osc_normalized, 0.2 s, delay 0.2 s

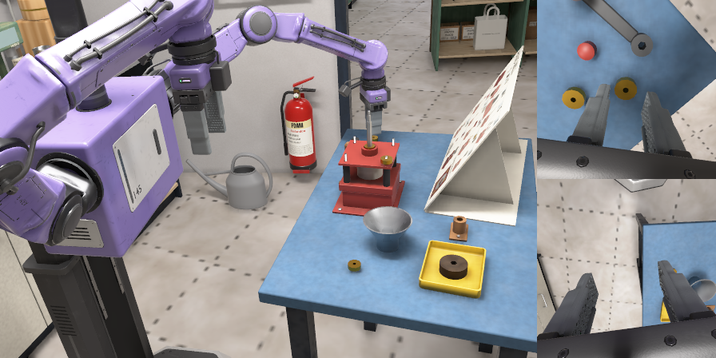R 340 -152 368, 0 0 -100, 0 100 0, 66. L 552 558 46, 0 0 -100, -37 93 0, 36. Base. Camera 634 -855 710, -24 83 -50, 97 22 -11

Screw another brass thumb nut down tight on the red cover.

[0.000, 0.000, 0.000, 0.000, 0.000, 0.000, -0.40, 0.006, -0.002, -0.076, 0.000, 0.000, 0.000, 0.23, 0.000, 0.000, 0.000]
